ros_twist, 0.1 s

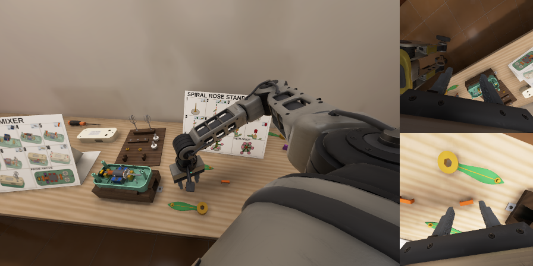R 332 -185 52, 0 0 -100, 27 96 0, 54. L 330 200 344, 0 0 -100, 100 0 0, 60. Base. Head -40 42. Camera 104 -53 548, 57 -47 -67, -64 -77 0

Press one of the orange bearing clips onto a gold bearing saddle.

right_twist: {linear: {x: 0.004, y: -0.002, z: -0.013}, angular: {x: 0.00, y: 0.00, z: 0.00}}
right_gripper: {position: 0.054}
left_twist: {linear: {x: 0.000, y: 0.000, z: 0.000}, angular: {x: 0.00, y: 0.00, z: 0.00}}
left_gripper: {position: 0.060}
cmd_vel: {linear: {x: 0.000, y: 0.000}, angular: {z: 0.00}}
head: {pan: 0.00, tilt: 0.00}
